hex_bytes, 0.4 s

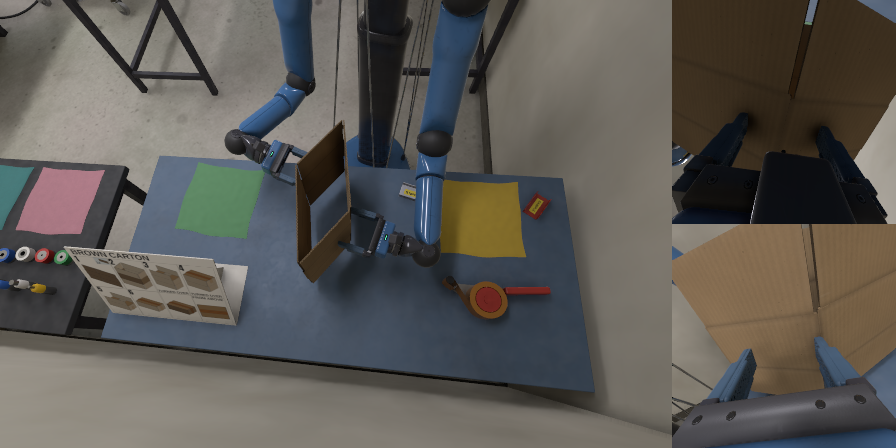R -143 858 483, 91 18 -38, -40 8 -91, 78. L -17 869 306, -94 -2 35, -35 2 -94, 94. Base. Camera 1067, -6 94 34, 100 6 0

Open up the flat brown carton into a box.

80080080080080080029B8008008008008008000007FB8DB7B1
